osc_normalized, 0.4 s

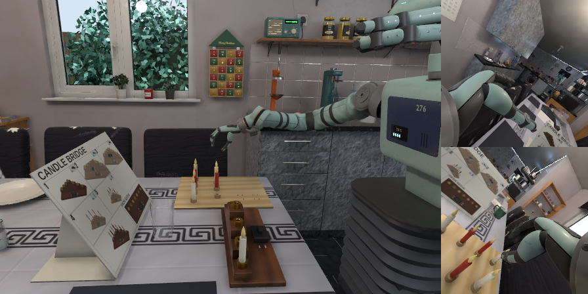R 593 -378 186, 40 -6 -91, 90 -14 41, 29, tips 13 18 105, 20 60 105, 6 60 105. L 457 355 505, 85 -51 -15, -52 -85 -4, 81, tips 13 10 103, 18 -89 104, 3 -89 105. Base. Camera 637 672 464, -5 -96 -26, -100 5 2

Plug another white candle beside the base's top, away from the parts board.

[0.011, -0.220, -0.287, 0.006, 0.013, -0.046, 0.28, 0.000, 0.000, 0.000, 0.000, 0.000, 0.000, 0.000, 0.000, 0.000, 0.000, -0.002, 0.001, 0.000, 0.000, 0.000, -1.00, 0.000, 0.000, 0.000, 0.000, 0.000, 0.000, 0.000, 0.000, 0.000, 0.000, 0.000, 0.000]
